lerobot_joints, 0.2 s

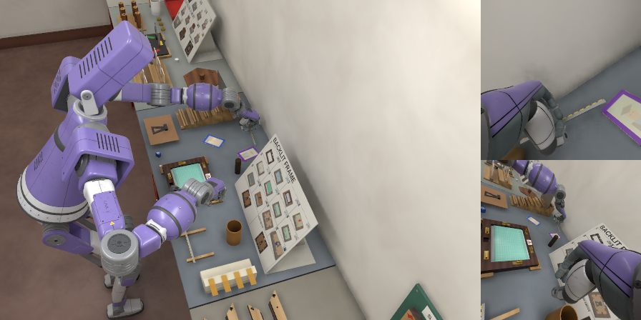R joints -8 89 26 130 90 -43 -9, 402 -251 183, 6 6 -100, 70 71 9, 16, tips 15 32 125, 21 62 126, 4 62 125, -13 63 121. L joints 83 18 -48 45 35 -55 23, 709 191 34, -4 0 -100, -100 -3 4, 0, tips 17 -36 107, 19 -54 108, 7 -44 68, -10 -41 60. Torso joints 442. Base. Camera 150 -1142 1388, 25 63 -73, 95 -32 4
{"right_j1.pos": -8.3, "right_j2.pos": 88.5, "right_j3.pos": 25.5, "right_j4.pos": 129.5, "right_j5.pos": 89.8, "right_j6.pos": -43.3, "right_j7.pos": -8.8, "right_grip.pos": 16, "right_thumb_x.pos": 14.7, "right_thumb_y.pos": 31.7, "right_thumb_z.pos": 124.6, "right_index_x.pos": 20.9, "right_index_y.pos": 62.4, "right_index_z.pos": 125.7, "right_middle_x.pos": 4.5, "right_middle_y.pos": 62.2, "right_middle_z.pos": 125.2, "right_ring_x.pos": -12.9, "right_ring_y.pos": 63.3, "right_ring_z.pos": 121.2, "left_j1.pos": 82.9, "left_j2.pos": 17.6, "left_j3.pos": -48.4, "left_j4.pos": 45.4, "left_j5.pos": 34.7, "left_j6.pos": -55.3, "left_j7.pos": 23.1, "left_grip.pos": 0, "left_thumb_x.pos": 17.4, "left_thumb_y.pos": -36.2, "left_thumb_z.pos": 106.6, "left_index_x.pos": 19.2, "left_index_y.pos": -53.9, "left_index_z.pos": 108.0, "left_middle_x.pos": 6.5, "left_middle_y.pos": -43.6, "left_middle_z.pos": 67.6, "left_ring_x.pos": -10.1, "left_ring_y.pos": -41.3, "left_ring_z.pos": 60.3, "t1.pos": 442.2, "forward.pos": 0.0, "left.pos": 0.0, "turn_left.pos": 0.0}

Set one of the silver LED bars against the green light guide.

{"right_j1.pos": -8.4, "right_j2.pos": 88.5, "right_j3.pos": 25.5, "right_j4.pos": 129.6, "right_j5.pos": 89.8, "right_j6.pos": -43.3, "right_j7.pos": -8.8, "right_grip.pos": 16, "right_thumb_x.pos": 14.7, "right_thumb_y.pos": 31.6, "right_thumb_z.pos": 124.7, "right_index_x.pos": 20.9, "right_index_y.pos": 62.4, "right_index_z.pos": 125.7, "right_middle_x.pos": 4.5, "right_middle_y.pos": 62.2, "right_middle_z.pos": 125.2, "right_ring_x.pos": -12.9, "right_ring_y.pos": 62.5, "right_ring_z.pos": 121.3, "left_j1.pos": 77.4, "left_j2.pos": 24.5, "left_j3.pos": -50.4, "left_j4.pos": 65.4, "left_j5.pos": 32.6, "left_j6.pos": -63.1, "left_j7.pos": 33.0, "left_grip.pos": 0, "left_thumb_x.pos": 18.1, "left_thumb_y.pos": -39.9, "left_thumb_z.pos": 105.0, "left_index_x.pos": 19.6, "left_index_y.pos": -50.8, "left_index_z.pos": 106.3, "left_middle_x.pos": 6.5, "left_middle_y.pos": -43.6, "left_middle_z.pos": 67.5, "left_ring_x.pos": -10.1, "left_ring_y.pos": -40.8, "left_ring_z.pos": 60.5, "t1.pos": 442.4, "forward.pos": 0.0, "left.pos": -0.1, "turn_left.pos": 0.0}
